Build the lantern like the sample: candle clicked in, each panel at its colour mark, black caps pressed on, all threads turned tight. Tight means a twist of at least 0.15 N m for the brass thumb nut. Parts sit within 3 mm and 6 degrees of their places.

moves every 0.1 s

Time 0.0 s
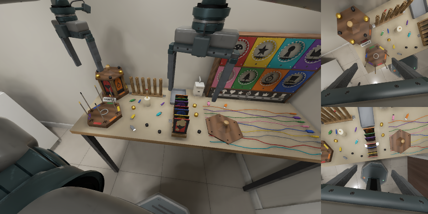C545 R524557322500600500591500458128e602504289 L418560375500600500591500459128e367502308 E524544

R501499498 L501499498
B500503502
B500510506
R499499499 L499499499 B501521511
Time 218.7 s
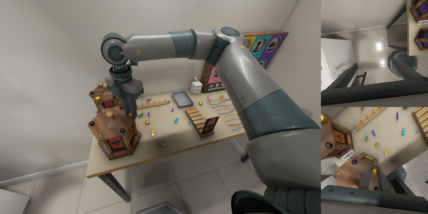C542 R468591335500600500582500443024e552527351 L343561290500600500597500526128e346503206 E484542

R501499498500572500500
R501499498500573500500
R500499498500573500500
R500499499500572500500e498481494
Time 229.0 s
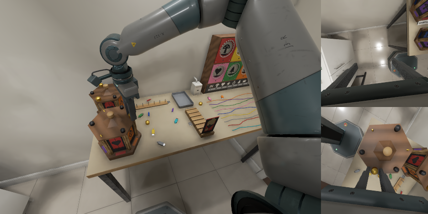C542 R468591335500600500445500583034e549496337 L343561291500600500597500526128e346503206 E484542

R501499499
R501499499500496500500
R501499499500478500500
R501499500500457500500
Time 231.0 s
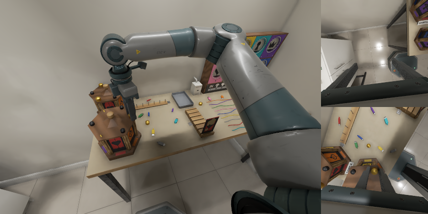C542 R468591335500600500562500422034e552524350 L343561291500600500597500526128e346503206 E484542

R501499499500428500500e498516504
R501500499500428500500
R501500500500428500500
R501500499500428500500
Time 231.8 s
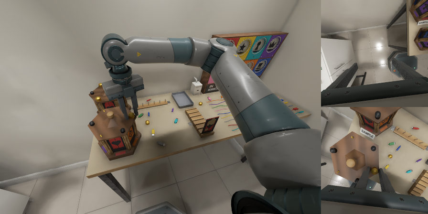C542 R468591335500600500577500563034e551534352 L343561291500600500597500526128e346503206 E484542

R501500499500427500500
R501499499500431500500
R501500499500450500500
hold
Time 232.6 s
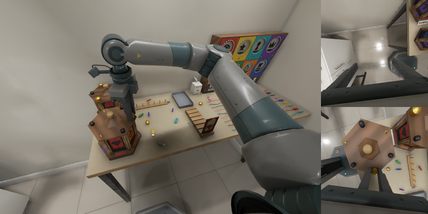C542 R468592335500600500514500599023e550540353 L343561291500600500597500526128e346503206 E484542

hold
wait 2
R501499499500522500500e500494499
R501499499500544500500
R501499499500561500500
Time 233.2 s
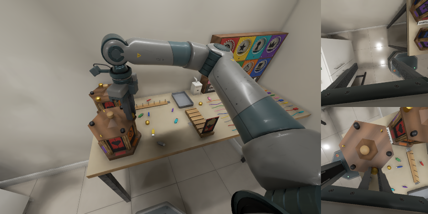C542 R468591335500600500532500595023e550538353 L343561291500600500597500526128e346503206 E484542

R501499499500568500500
R501499499500571500500e500485497
R501499499500572500500
R501499499500572500500
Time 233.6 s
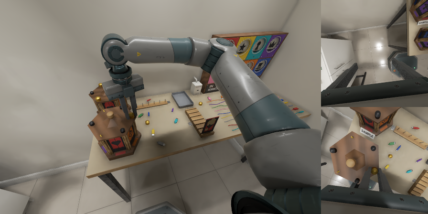C542 R468591335500600500588500547023e551534352 L343561291500600500597500526128e346503206 E484542

R501499499500572500500
R501499499500572500500
R501499499500572500500e500483496
R501499499500572500500
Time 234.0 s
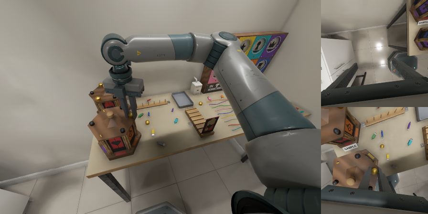C542 R468591335500600500595500470023e552529351 L343561291500600500597500526128e346503206 E484542

R501499499500572499500
R501499499500573499500
R501499499500573500500
R501499499500573500500e500481494
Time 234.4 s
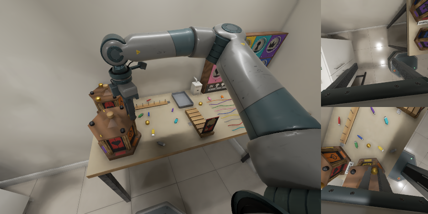C542 R468592335500600500545500411023e552524350 L343561291500600500597500526128e346503206 E484542

R501499499500572500500
R501499499500572500500
R501499499500572500500
R501499499500572500500e499479492
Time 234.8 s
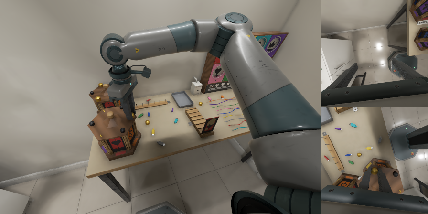C542 R468591335500600500468500405023e552518348 L343561291500600500597500526128e346503206 E484542

R501499499500572500500
R501499499500572500500
R501499499500572500500
R501499499500572500500
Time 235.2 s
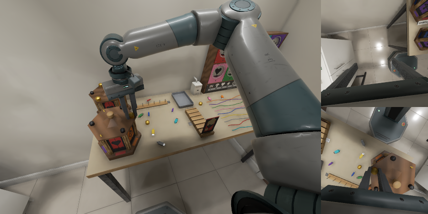C542 R468591335500600500410500456023e552511345 L343561291500600500597500526128e346503206 E484542

R501499499500572500500
R501499499500572500500e495475487
R501499499500573500500
R501499499500573500500
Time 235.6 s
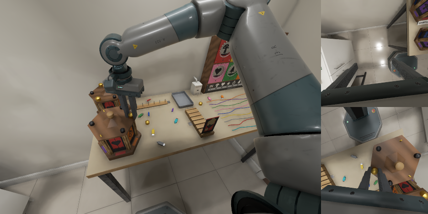C542 R468591335500600500406500533023e550503341 L343561291500600500597500526128e346503206 E484542

R501499499501569500500
R501498499501550500500
R501498499500529500500
R501498499500512500500
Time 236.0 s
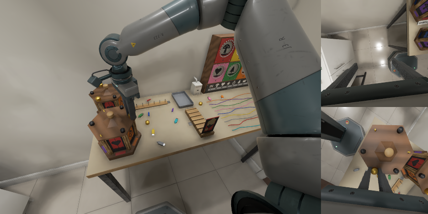C542 R468591335500600500442500581023e549496337 L343561291500600500597500526128e346503206 E484542

hold
hold
hold
R501498499500500500510
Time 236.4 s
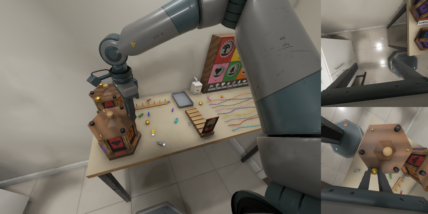C542 R468591335500600500445500583023e549496337 L343561291500600500597500526128e346503206 E484542

hold
hold
hold
R502500500500496500500
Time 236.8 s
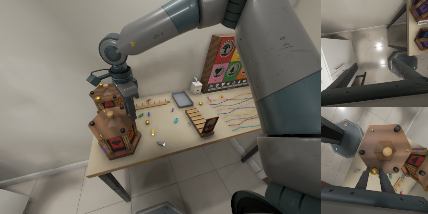C542 R468591335500600500444500583033e549496337 L343561291500600500597500526128e346503206 E484542

R502500500500478500500
R501500499500457500500
R501500499500440500500
R501500499500433500500
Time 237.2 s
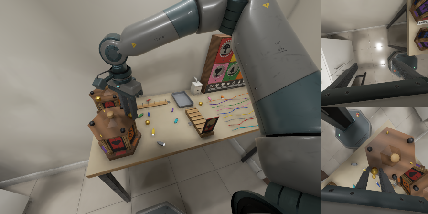C542 R468591335500600500413500550033e550500340 L343561291500600500597500526128e346503206 E484542

R501499500500430500500
R501499500500429500500e503524513
R501499500500428500500
R502499499500428501500
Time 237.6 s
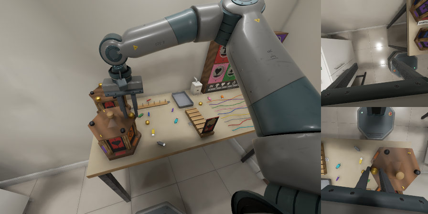C542 R468591335500600500403500475033e551508344 L343561291500600500597500526128e346503206 E484542

R502499499500428500500
R502499499500428500500
R501500499500428500500e499521508
R501500499500428500500
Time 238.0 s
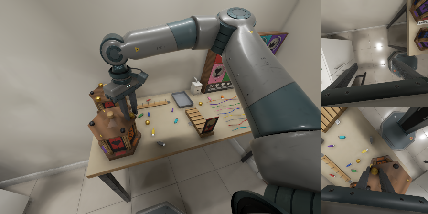C542 R468591335500600500450500413033e552515347 L343561291500600500597500526128e346503206 E484542

R501499499500428500500
R501499499499427500500
R501499500500428500500e499521507
R501500500500428500500
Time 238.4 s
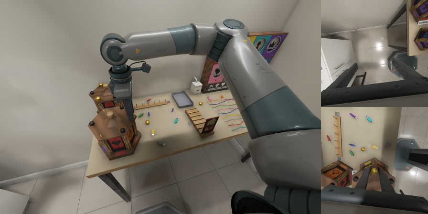C542 R468591335500600500527500404033e552522349 L343561291500600500597500526128e346503206 E484542

R501499500500428500500
R501499499500428500500e498518505
R502499499500428500500
R501499499500428500500
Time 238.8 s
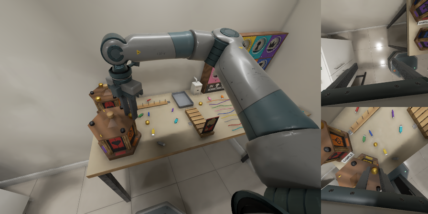C542 R468591335500600500588500452033e552527351 L343561291500600500597500526128e346503206 E484542

R502500499500428500500e497514503
R501500499500428500500
R501499499500428500500
R501499499500427500500
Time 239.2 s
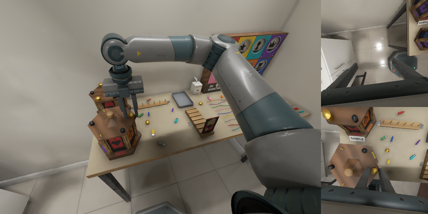C542 R468591335500600500596500529033e551532352 L343561291500600500597500526128e346503206 E484542

R501499500500427500500
R501500500500428500500
R501500499500428500500e496513502
R501499499500432500500
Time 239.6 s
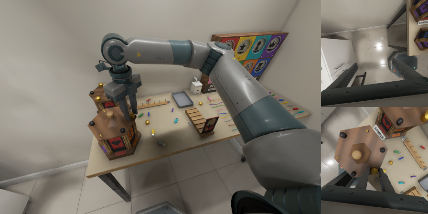C542 R468591335500600499547501588033e550537353 L343561291500600500597500526128e346503206 E484542

R501499499501450500500
R501499499501471500500
hold
R502499499500496500466
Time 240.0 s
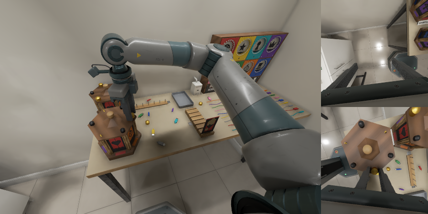C542 R468591335500600500514500599032e550539353 L343561291500600500597500526128e346503206 E484542

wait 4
R502500499
R501501499
hold
hold
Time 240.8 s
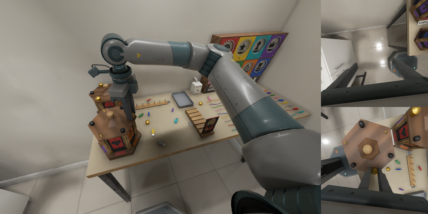C542 R468591335500600500514500599023e550539353 L343561291500600500597500526128e346503206 E484542

R502501499500522500500
R502501499500544500500
R502501499500561500500
R502501499500568500500e502487498
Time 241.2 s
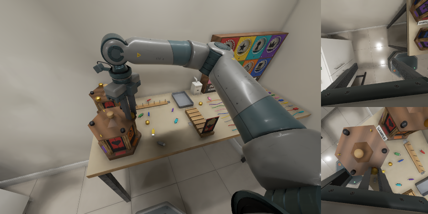C542 R468591335500600500556500583023e550538353 L343561291500600500597500526128e346503206 E484542

R502501499500571500500
R501501499500573500500
R501501499500573500500
R501501499500573500500
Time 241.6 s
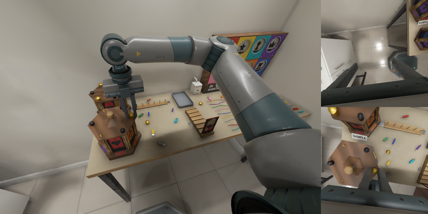C542 R468591335500600500598500520023e551533352 L343561291500600500597500526128e346503206 E484542

R501501499500573500500e502486497
R501501499500573500500
R501501499500573500500
R501501499500573500500
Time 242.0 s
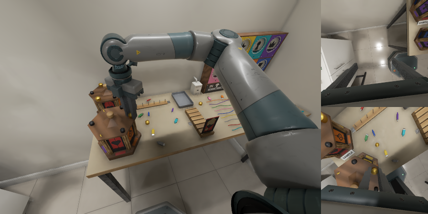C542 R468591335500600500583500444023e551528351 L343561291500600500597500526128e346503206 E484542

R501501499500573500500e501484496
R501501499500573500500
R501501499500573500500
R501501499500573500500
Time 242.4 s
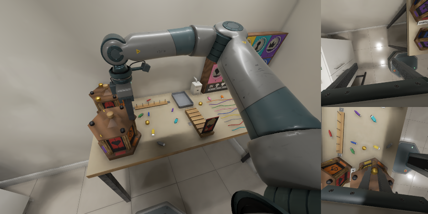C542 R468591335500600500518500402023e552523350 L343561291500600500597500526128e346503206 E484542

R501501499500573500500e499482494
R501501499500573500500
R501501499500573500500
R501501499500573500500
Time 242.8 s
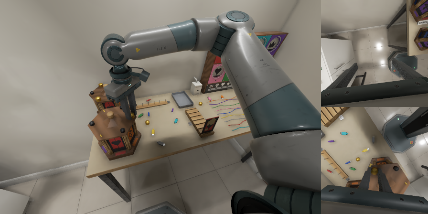C542 R468591335500600500442500418023e552517348 L343561291500600500597500526128e346503206 E484542

R501501499500573500500e496479491
R501501500500573500500
R501501500500574500500
R501501500500574500500
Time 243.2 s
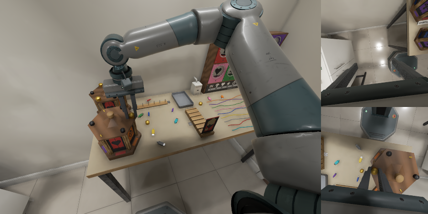C542 R468592335500600500401500483025e552510345 L343561291500600500597500526128e346503206 E484542

R501500499500574500500
R501500499500573499500e493475487
R501499499500573499500
R501499500500570499500
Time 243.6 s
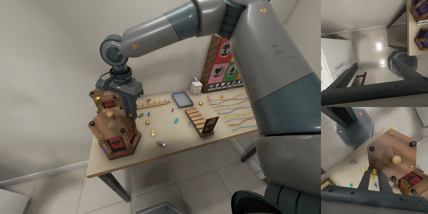C542 R468592335500600500419500558025e550503341 L343561291500600500597500526128e346503206 E484542

R502499500501552500500
hold
R502499500500514500500
hold
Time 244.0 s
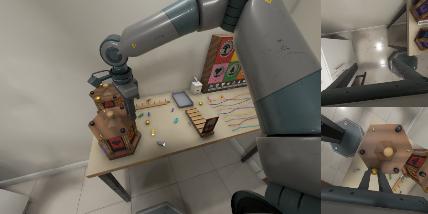C542 R468592335500600500443500582024e549498338 L343561291500600500597500526128e346503206 E484542

hold
hold
R501499499500501500510
hold
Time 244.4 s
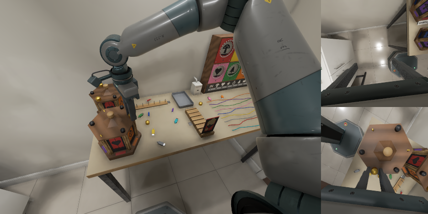C542 R468592335500600500444500583034e549498338 L343561291500600500597500526128e346503206 E484542

hold
R501499499
R501497499
R501485499
R503470500500499500500
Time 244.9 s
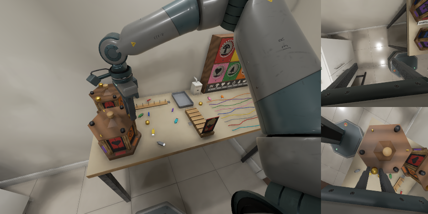C542 R468590335500600500445500583034e549498338 L343561291500600500597500526128e346503206 E484542

R508457504500496500500
R516453508500491500500
R526466515500486500500
R535485521500481500500
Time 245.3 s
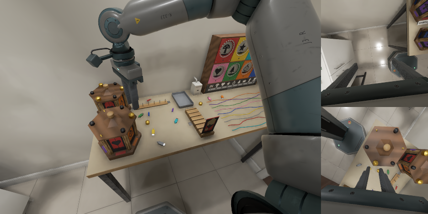C542 R473577338500600500436500577034e556494336 L343561291500600500597500526128e346503206 E484542

R541503525500477500500
R543512526500475500508
R544516526500475500500
R544516526500475500500
